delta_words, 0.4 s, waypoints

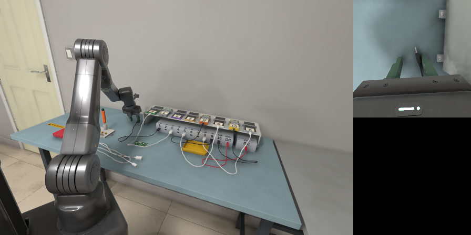R -257 489 1051, 9 92 37, 97 0 -24, 45. Base. Camera 505, 2 40 92, 100 -5 0

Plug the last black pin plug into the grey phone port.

R left 1 away 1 close 45 B500500500
